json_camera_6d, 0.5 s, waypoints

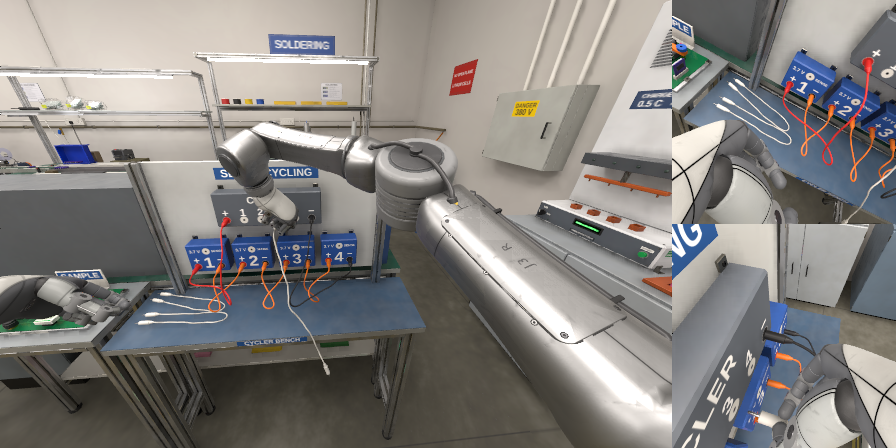R -169 9 628, -40 56 72, 90 38 21, 0, tips 18 41 123, 19 61 124, 7 48 69, -11 46 61. L -373 151 394, 80 47 37, 47 -13 -87, 11, tips 17 -32 122, 18 -70 124, 6 -47 80, -11 -44 71. Base. Camera 1340, 0 -90 -44
{"right": {"position": [-0.169, 0.009, 0.628], "rotation": [0.160, -0.731, 0.664, 0.900, 0.384, 0.205], "gripper": 0.000, "thumb": [0.018, 0.041, 0.123], "index": [0.019, 0.061, 0.124], "middle": [0.007, 0.048, 0.069], "ring": [-0.011, 0.046, 0.061]}, "left": {"position": [-0.373, 0.151, 0.394], "rotation": [0.362, -0.873, 0.328, 0.473, -0.131, -0.871], "gripper": 0.011, "thumb": [0.017, -0.032, 0.122], "index": [0.018, -0.070, 0.124], "middle": [0.006, -0.047, 0.080], "ring": [-0.011, -0.044, 0.071]}, "base": [0.000, 0.000, 0.000]}

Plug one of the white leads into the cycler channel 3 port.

{"right": {"position": [-0.170, 0.007, 0.632], "rotation": [0.161, -0.739, 0.654, 0.900, 0.382, 0.209], "gripper": 0.000, "thumb": [0.020, 0.061, 0.113], "index": [0.023, 0.042, 0.113], "middle": [0.007, 0.050, 0.065], "ring": [-0.011, 0.047, 0.059]}, "left": {"position": [-0.373, 0.151, 0.394], "rotation": [0.362, -0.873, 0.327, 0.473, -0.130, -0.871], "gripper": 0.010, "thumb": [0.016, -0.031, 0.122], "index": [0.018, -0.070, 0.124], "middle": [0.006, -0.047, 0.080], "ring": [-0.011, -0.044, 0.070]}, "base": [0.000, 0.000, 0.000]}
